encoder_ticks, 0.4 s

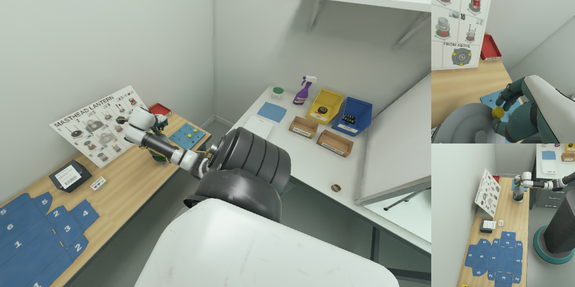R joints 19 17 91 -17 -93 60, 477 -430 973, -1 0 -100, 39 -92 0, 22, tips 15 28 124, 25 65 125, 6 64 125, -10 42 56, -22 42 51. Torso joints 460. Base. Head -69 54. Camera 18 -72 1553, 22 -55 -81, -93 -37 0
2259,2244,3088,1860,987,2733,22,15,28,124,25,65,125,6,64,125,-10,42,56,-22,42,51,460,0,0,2048,1268,2661

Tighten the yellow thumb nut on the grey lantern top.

2138,2435,3209,2270,1201,2336,23,15,27,124,24,66,125,6,66,126,-10,40,62,-21,39,58,460,0,0,2048,1269,2661
